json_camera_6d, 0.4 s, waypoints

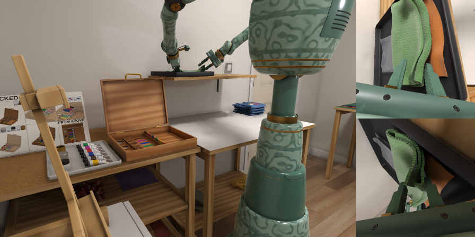R 157 -340 1447, -80 54 26, 52 84 -15, 34. L 2 -311 1344, 23 40 89, 9 90 -43, 34. Base. Camera 397, 0 -97 -23
{"right": {"position": [0.157, -0.340, 1.447], "rotation": [0.295, -0.017, 0.955, 0.522, 0.840, -0.146], "gripper": 0.034}, "left": {"position": [0.002, -0.311, 1.344], "rotation": [0.969, -0.181, -0.168, 0.094, 0.899, -0.427], "gripper": 0.034}, "base": [0.000, 0.000, 0.000]}

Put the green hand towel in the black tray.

{"right": {"position": [0.165, -0.341, 1.441], "rotation": [0.295, -0.017, 0.955, 0.522, 0.840, -0.146], "gripper": 0.034}, "left": {"position": [0.004, -0.312, 1.334], "rotation": [0.969, -0.181, -0.168, 0.094, 0.899, -0.427], "gripper": 0.034}, "base": [0.000, 0.000, 0.000]}
